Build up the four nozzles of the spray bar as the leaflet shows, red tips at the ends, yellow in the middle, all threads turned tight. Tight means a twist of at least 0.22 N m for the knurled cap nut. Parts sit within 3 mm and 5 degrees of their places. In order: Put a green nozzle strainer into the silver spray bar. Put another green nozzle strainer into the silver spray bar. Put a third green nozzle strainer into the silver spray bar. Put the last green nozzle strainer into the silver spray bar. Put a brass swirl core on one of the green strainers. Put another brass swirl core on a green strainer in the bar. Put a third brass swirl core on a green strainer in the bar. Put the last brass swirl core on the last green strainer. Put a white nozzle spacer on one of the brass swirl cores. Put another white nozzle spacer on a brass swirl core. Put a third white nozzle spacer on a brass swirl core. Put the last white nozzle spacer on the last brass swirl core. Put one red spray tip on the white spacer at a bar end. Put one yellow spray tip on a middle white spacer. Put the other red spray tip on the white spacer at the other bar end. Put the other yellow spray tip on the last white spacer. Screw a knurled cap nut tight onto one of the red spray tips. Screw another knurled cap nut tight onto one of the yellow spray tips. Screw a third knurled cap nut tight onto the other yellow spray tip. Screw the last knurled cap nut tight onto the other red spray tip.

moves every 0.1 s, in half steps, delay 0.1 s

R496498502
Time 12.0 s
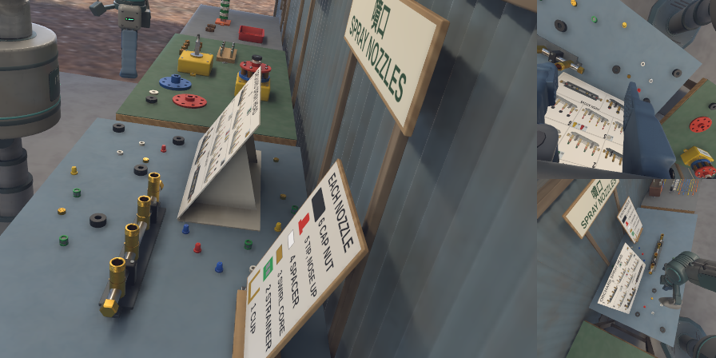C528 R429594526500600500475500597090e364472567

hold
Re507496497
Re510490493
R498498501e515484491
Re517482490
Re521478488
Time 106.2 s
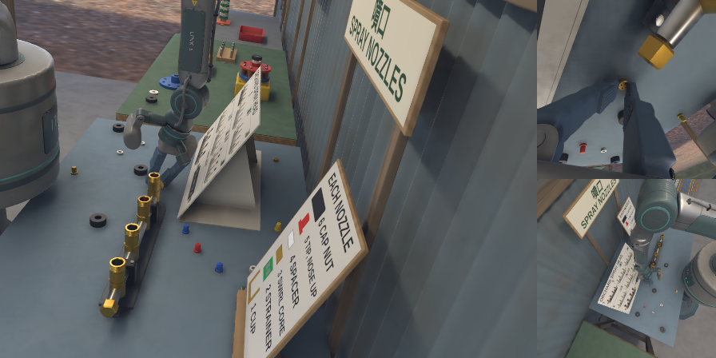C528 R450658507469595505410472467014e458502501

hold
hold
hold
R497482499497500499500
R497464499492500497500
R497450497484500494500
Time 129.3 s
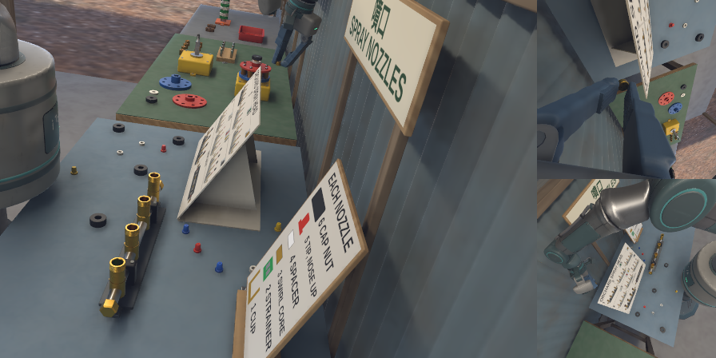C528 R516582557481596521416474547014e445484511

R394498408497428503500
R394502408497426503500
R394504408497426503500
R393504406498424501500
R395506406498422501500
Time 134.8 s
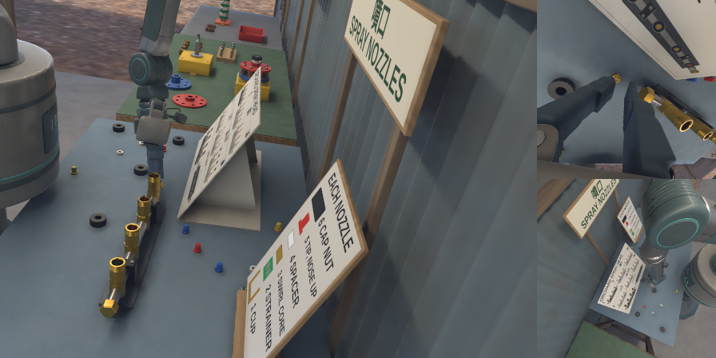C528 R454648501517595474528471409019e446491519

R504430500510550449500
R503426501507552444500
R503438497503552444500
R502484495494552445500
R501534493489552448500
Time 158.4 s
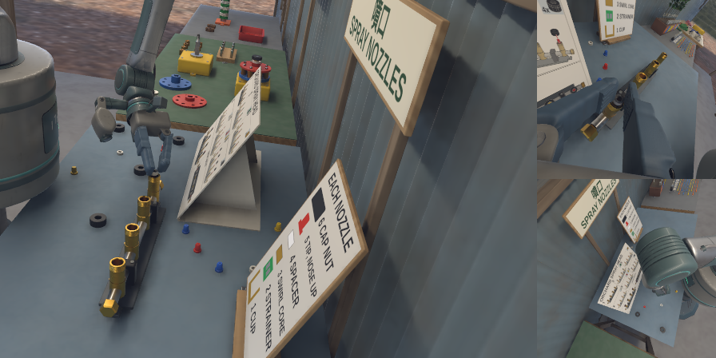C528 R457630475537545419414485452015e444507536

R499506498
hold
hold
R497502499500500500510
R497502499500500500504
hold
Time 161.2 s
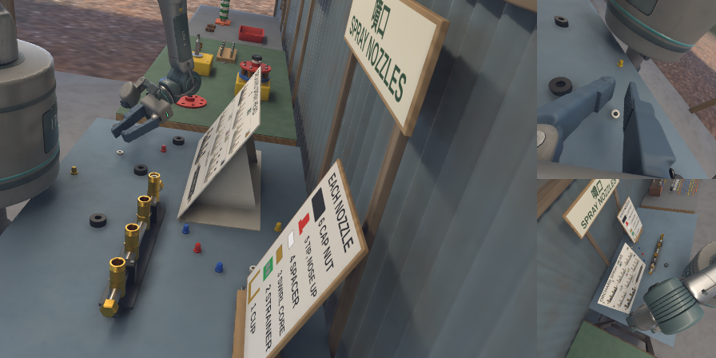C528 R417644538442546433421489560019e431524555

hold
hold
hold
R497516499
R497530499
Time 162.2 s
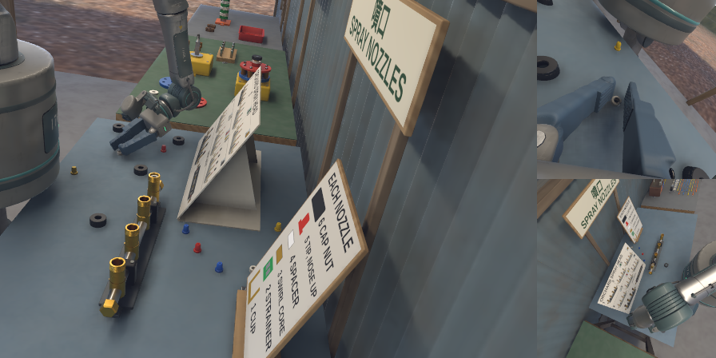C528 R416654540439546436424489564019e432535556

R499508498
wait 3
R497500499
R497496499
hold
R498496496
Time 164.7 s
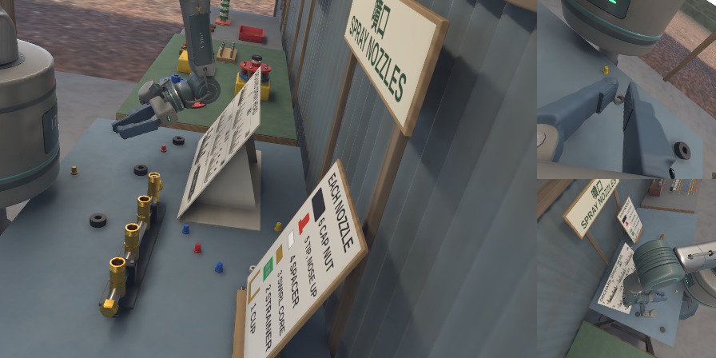C528 R420635530418547468458488590015e448514534

R528470427501560502500
R531474428500560500500
R531478433500558500500
R531482435500554500500
R530484437500554500500
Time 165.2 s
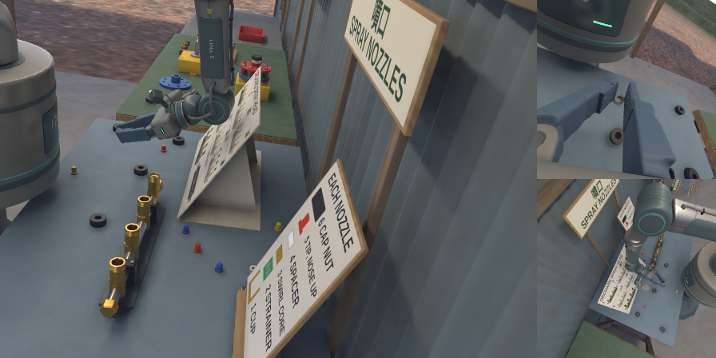C528 R429628512413546515510487599015e460506497

R530482437500556500500
R534480431502560499500
R539480427502562499500
R540480424500564500500
R541478422500564500500
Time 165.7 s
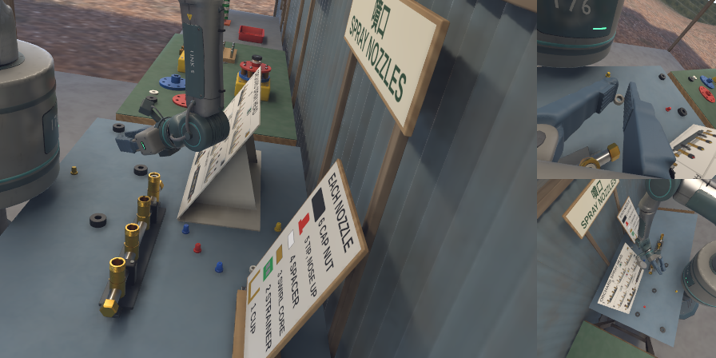C528 R438623494432546557558486580015e459501461

R544478418500564500500
R547480412502566499500
R552484403502566499500
R551490401499564498500
R542506419499550498500
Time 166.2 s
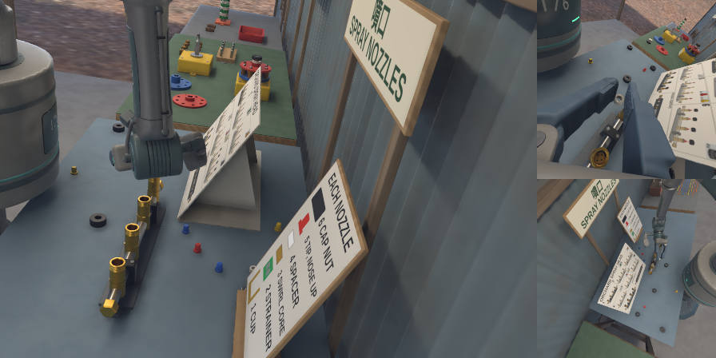C528 R450619471475545586593485535015e445498429

R529518444500536500500
R514516474500520500500
R505506491
hold
hold
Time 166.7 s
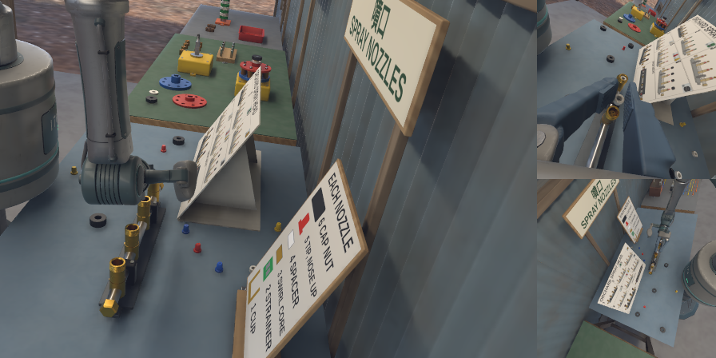C528 R457621458501545589599485507015e437500417

hold
hold
R496498506
hold
hold
hold
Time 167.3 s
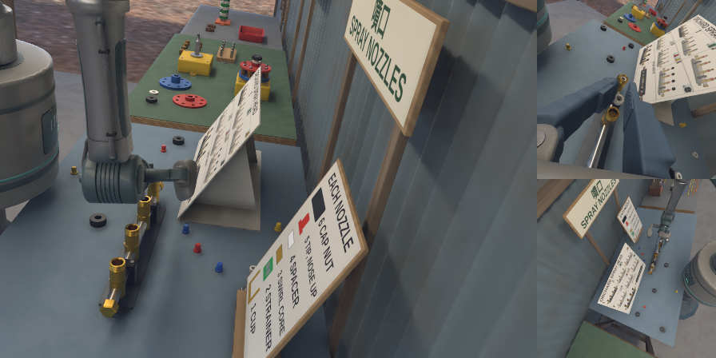C528 R457621459500545589599485507015e438500417

R501510497
R505524496
R505534496
R504534498
R500528500
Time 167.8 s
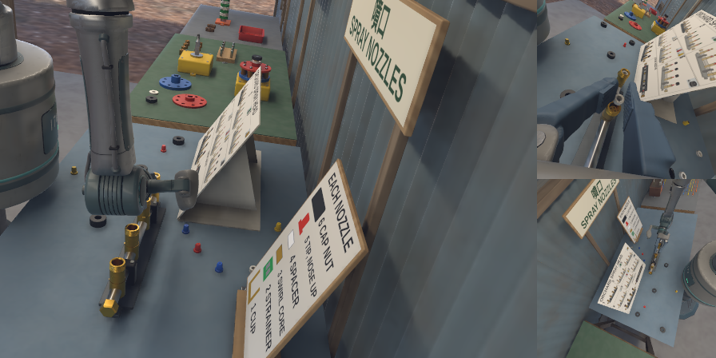C528 R458627458500545589599485507015e439505416

R498520501
R498512501
R498508501
hold
R498502501
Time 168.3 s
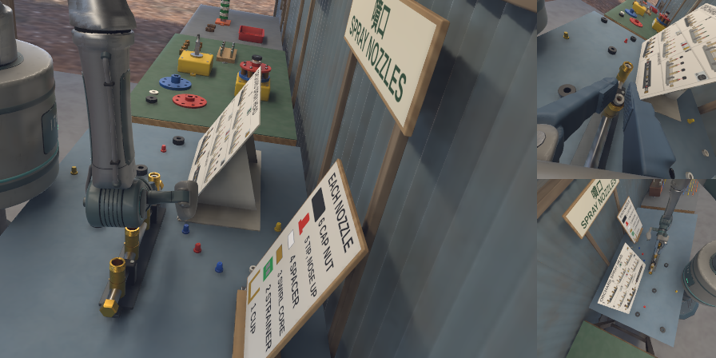C528 R458631457500545589599485507015e440510415

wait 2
R498498501
R498496501
hold
R498500501
hold
R499502503
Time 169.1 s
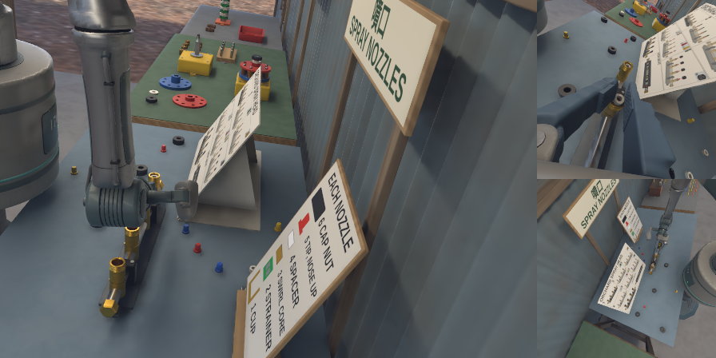C528 R458631457500545589599485507015e440510415

hold
hold
R499502503499500498510
R499502503499500498504
hold
hold
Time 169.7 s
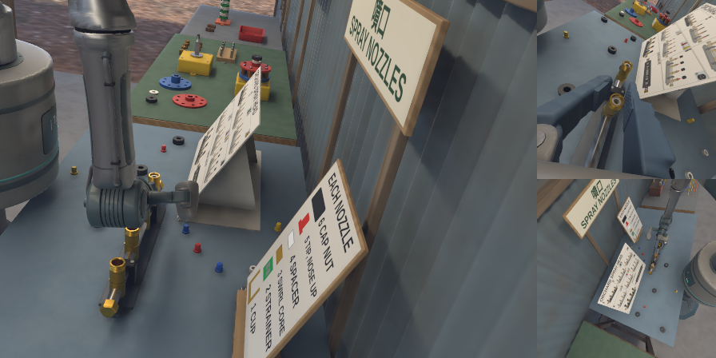C528 R458631457500545589598484507019e440510415

hold
hold
R499476503500502500500
R509456500500506500500
R548458489498526501500
R590482476496548502500
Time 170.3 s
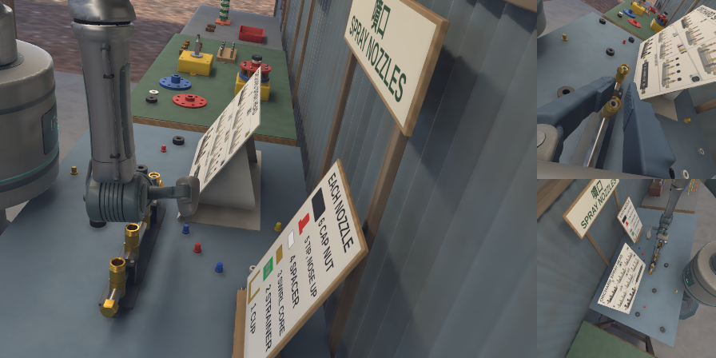C528 R459627457502545589599484506019e439506416

R610504467496564502500
R612518466496568500500
R606526466496570502500
R602526468496570502500
R598528468496570502500
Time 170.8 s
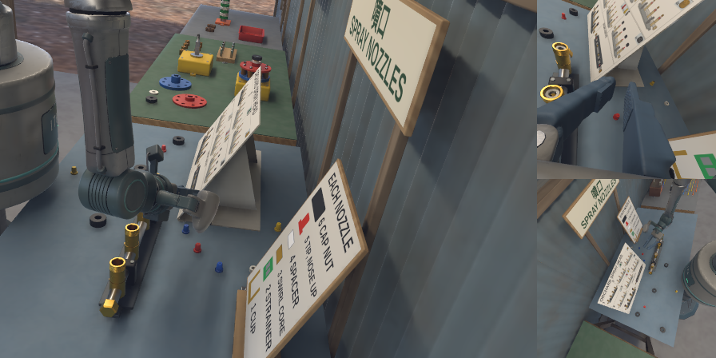C528 R485628450544548576589486458019e439505416

R592530466496568502500
R588534466497566503500
R588536466497564503500
R584542468497560503500
R575546472499554503500
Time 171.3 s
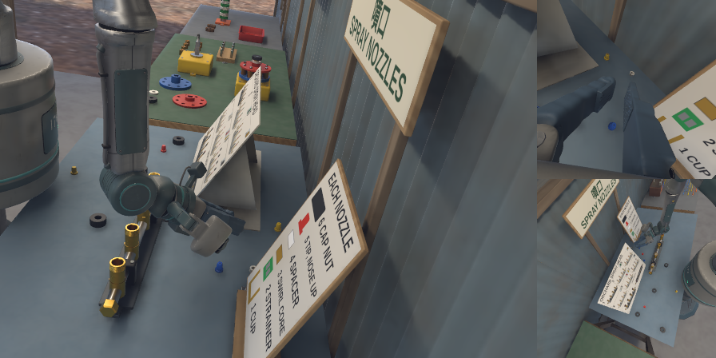C528 R509637441576551540553487416019e447510424

R552540478499542503500
R527532487498528501500
R509516496
hold
hold
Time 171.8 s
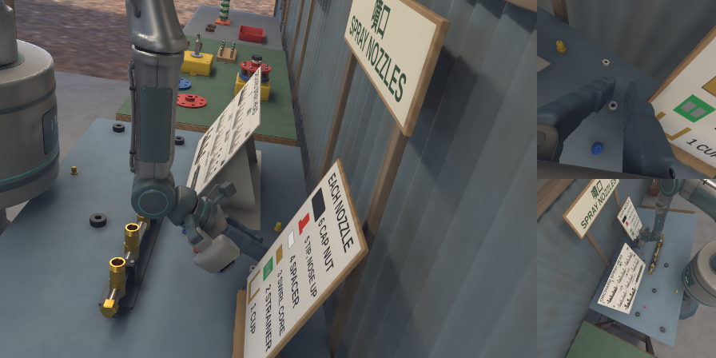C528 R521646436584553515525487404019e455518433

hold
R499514503
R498528501
R498534501
R498526501
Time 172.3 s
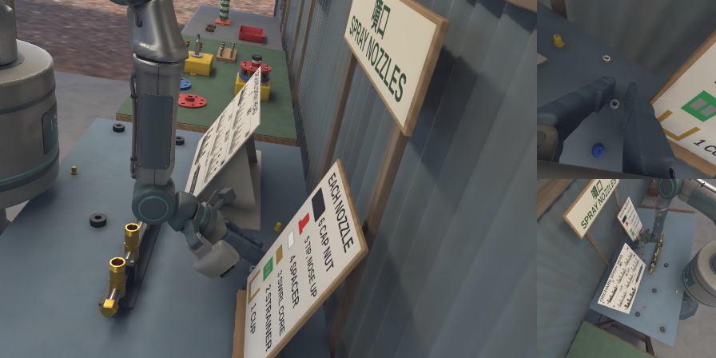C528 R521650436584552514525487404019e455521433

R496522502
R496516502
R498512501
R500506500
hold
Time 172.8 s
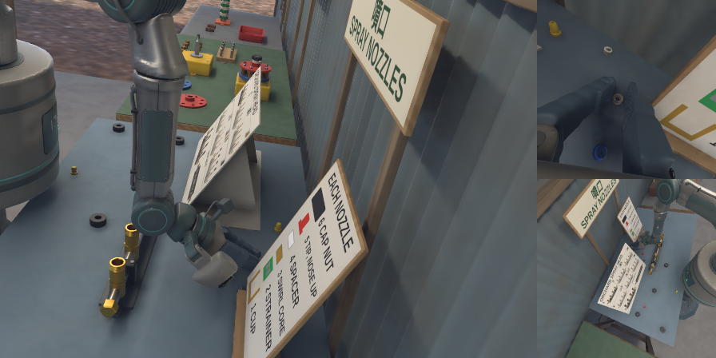C528 R521655436584552514525487404019e456527433

R496502502
hold
hold
R496498502
R496496502
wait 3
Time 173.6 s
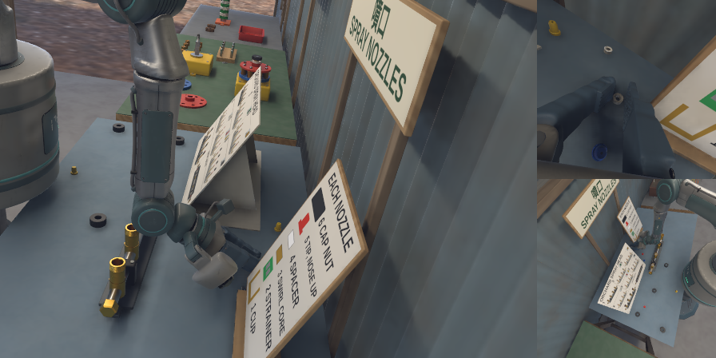C528 R521655436584552514525487404019e456527433

hold
hold
R498496501500500500492
hold
hold
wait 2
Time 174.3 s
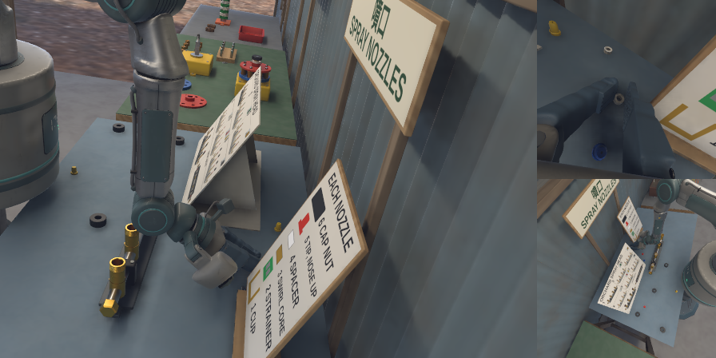C528 R521655436584553514525487404015e456527433

R498496501500500500494
R498496501500500500504
hold
hold
hold
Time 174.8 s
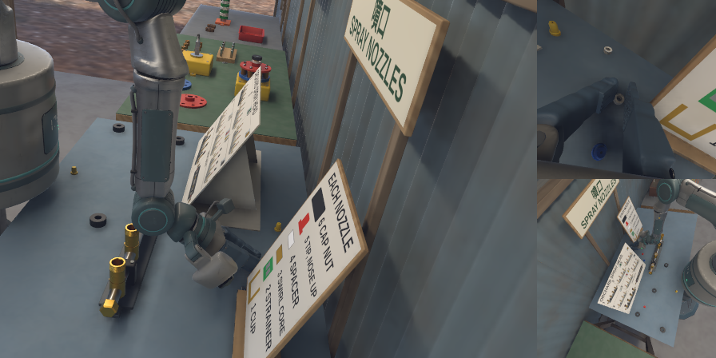C528 R521655436584553514525487404015e456526433

hold
R497488503
R496478502
R492464502
R485456500500498500500
R469450499500494500500
R454446497499492498500
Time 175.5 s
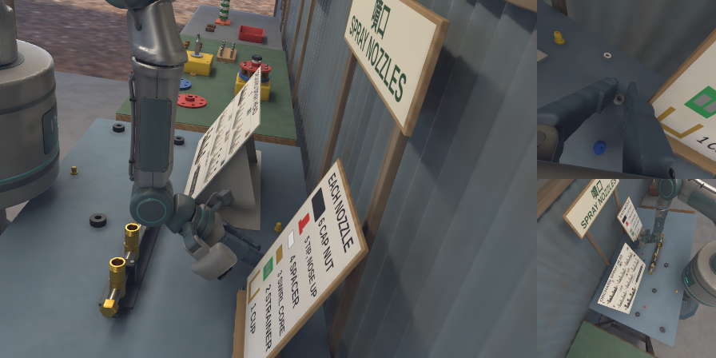C528 R520649436584553515525487404015e455521433

R436444495499490498500
R421442497499488498500
R412442495499486498500
R404444494499484498500
R402448493499482498500
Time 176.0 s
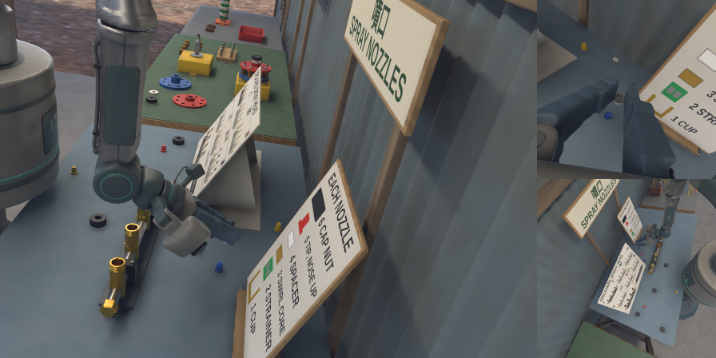C528 R503636435583552521533485407015e446507424

R400450493499482498500
R400452493499484498500
R398454494499484498500
R398460494500486500500
R402468493500486500500
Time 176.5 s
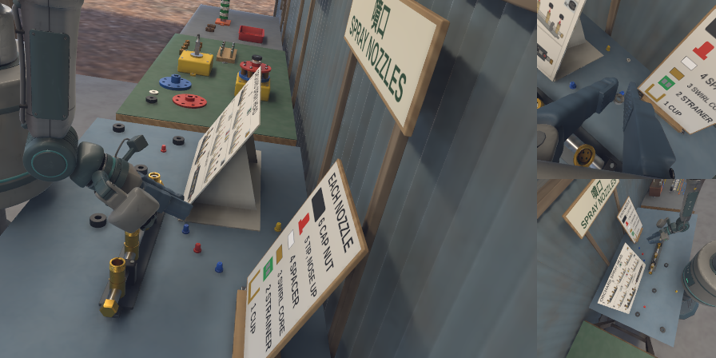C528 R478623432580552531545484412015e428495411

R421488495500490500500
R446504497499492498500
R474510501
hold
hold
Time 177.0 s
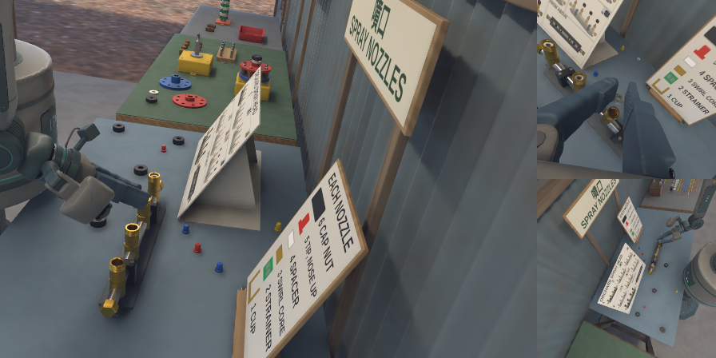C528 R461621431577551537552483416015e415493402

hold
R495512494
R494526487
R494536487
R495534494
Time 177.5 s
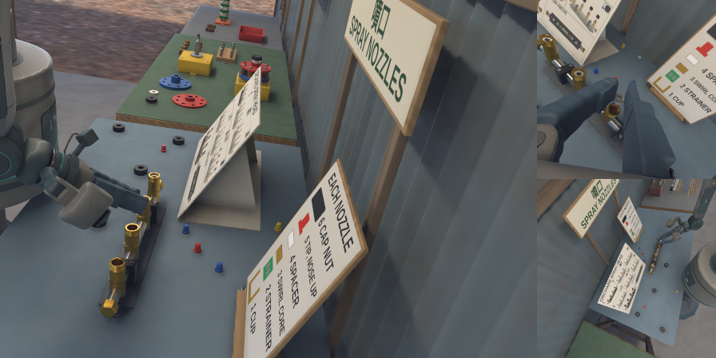C528 R461624430577551538552483416015e415496400

R496528500
R498518501
R498512501
R496508502
R496506502
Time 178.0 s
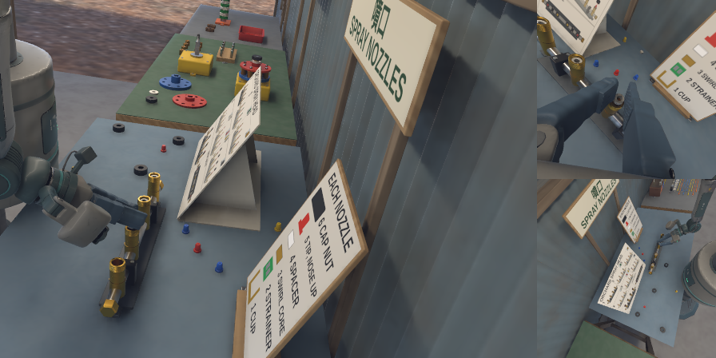C528 R461631429577551538552483416015e416503397

hold
hold
R498504501499500503510
R498504501499500503504
hold
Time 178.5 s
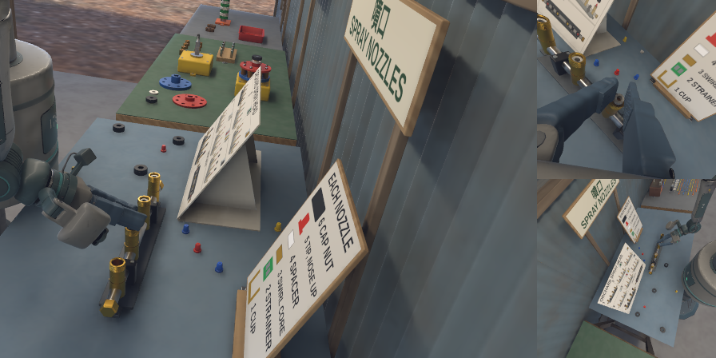C528 R461631429577551538552483416016e416504397

hold
hold
hold
hold
R497502499
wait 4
R498502501
hold
hold
R498502501500500500492
hold
hold
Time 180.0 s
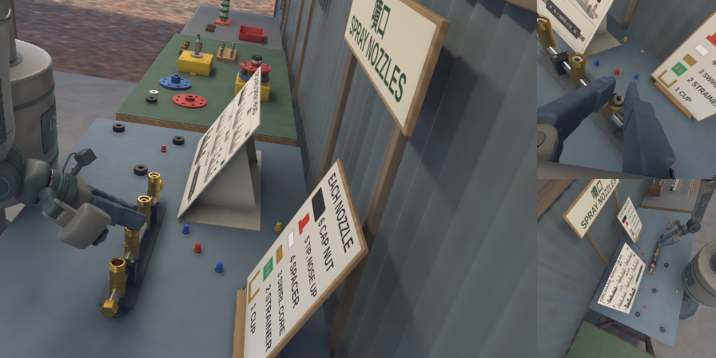C528 R461631429577551538552483416018e416504397

hold
hold
R498502501499500503494
R498502501499500503504
hold
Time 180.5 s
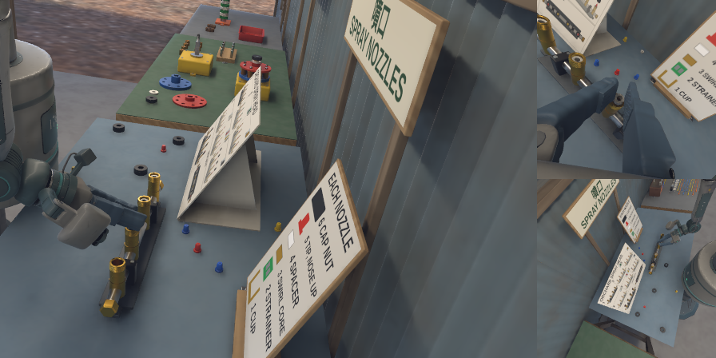C528 R461631429577551538552483416015e416504397

hold
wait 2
R496498502
R496496502
hold
R499500503
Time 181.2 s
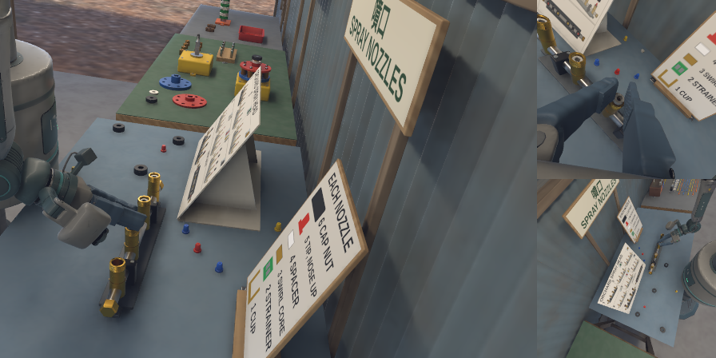C528 R461631429577552538552483416015e416503397

R499502503
R498502501
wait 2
R498502501498500501510
R498502501498500501504
hold
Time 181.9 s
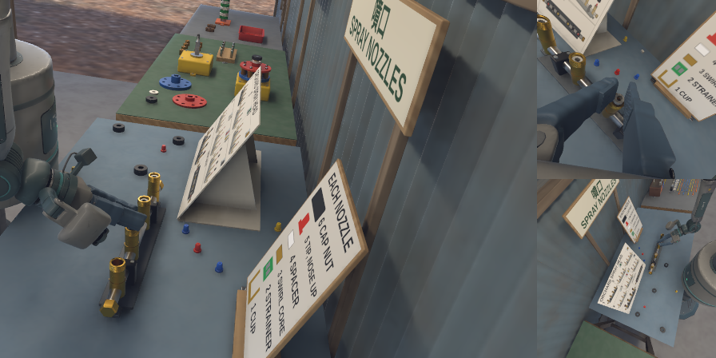C528 R461631429577551538552483416015e416503397

hold
hold
hold
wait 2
R498480501
R503456503497494503500
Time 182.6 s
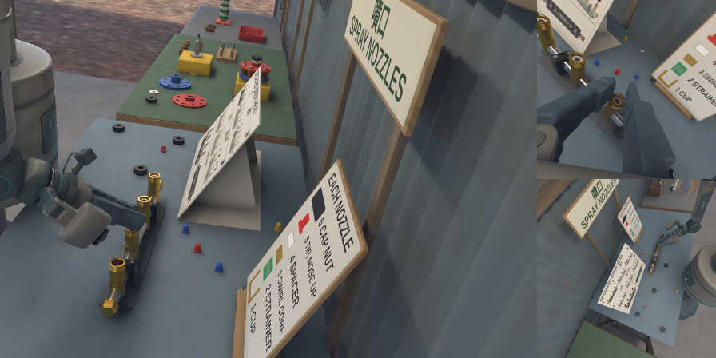C528 R461631429577552538552483417019e416503397

R526444512487476510500
R551450525477454517509
R570462532467440520500
R572472533464434517500
R572480531460432514500
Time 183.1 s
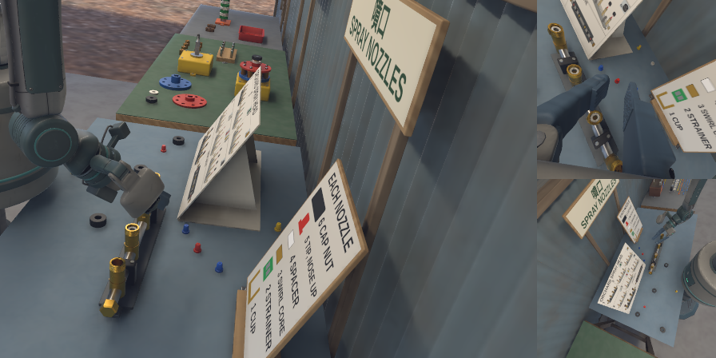C528 R472620433555567549578478442028e422485413

R571484529456432509500
R573484528453428504500
R574484527453426498500
R578484526452422491500
R581486527450420483500
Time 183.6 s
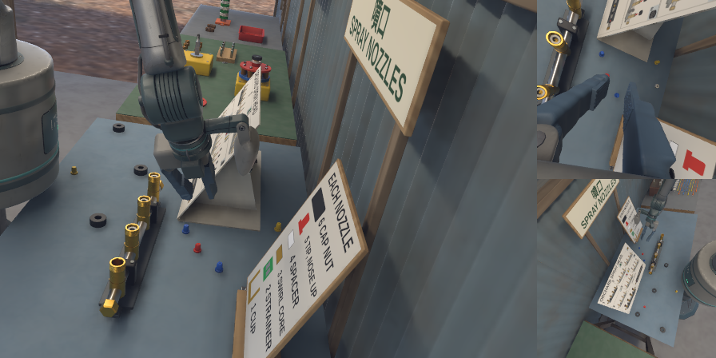C528 R492616440522588542596472510028e435477436

R586484529451418476500
R589482529454416468500
R594480531461416463500
R596482531467420458500
R591484530476426458500
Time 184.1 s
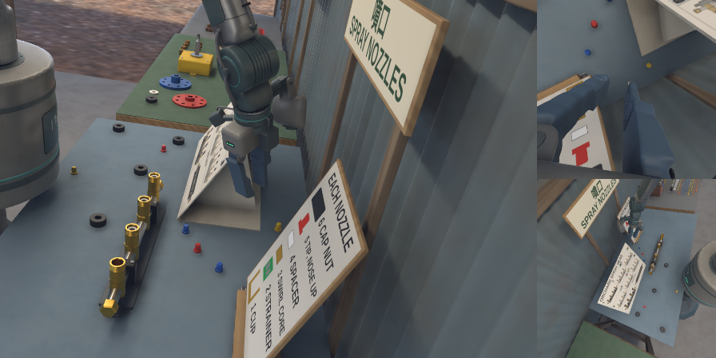C528 R516612448523595519553471580028e443476453

R585488531482434460500
R583494532489440461500
R578500530494446463500
R559510523497458470500
R536516516501472478500
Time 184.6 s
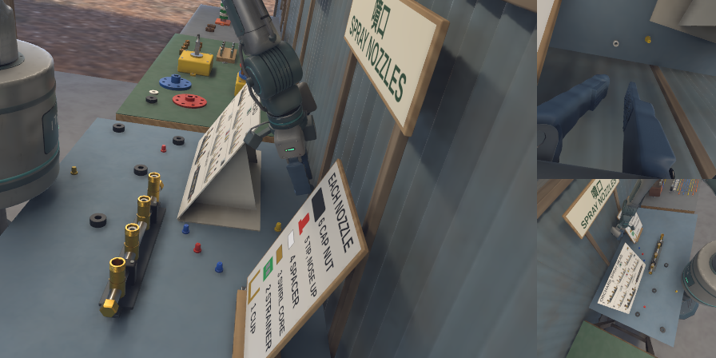C528 R538611455542587525493476597028e448483457

R515512508501486488500
hold
hold
hold
hold
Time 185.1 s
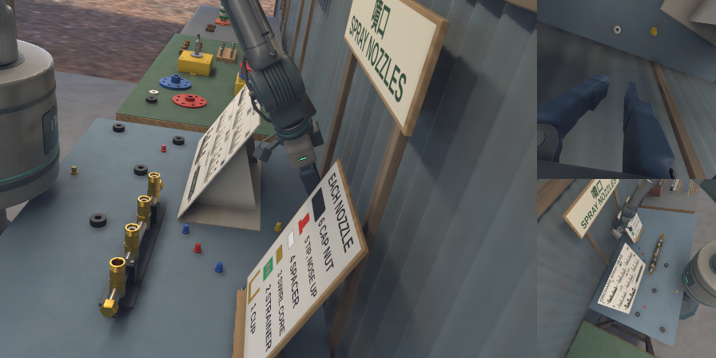C528 R541614457545585529482477596028e451487456

hold
hold
R494498501
hold
R496498502
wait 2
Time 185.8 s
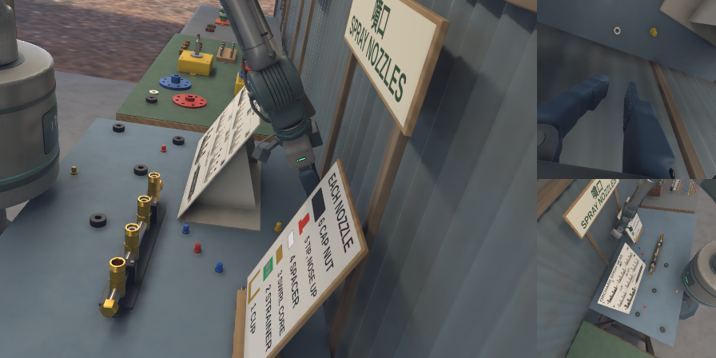C528 R541614457545584529483476596028e451487455

R496514502
R498532501
R498556501
R498570501
R496580502
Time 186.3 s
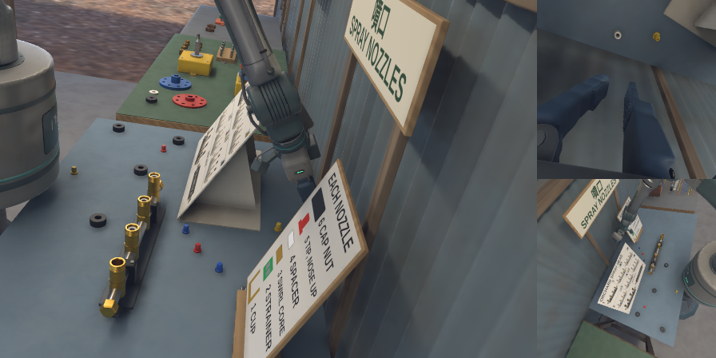C528 R541622457545585529482476596028e453492455

R498580501
R498578501
R496576502
R496562502
R496544502
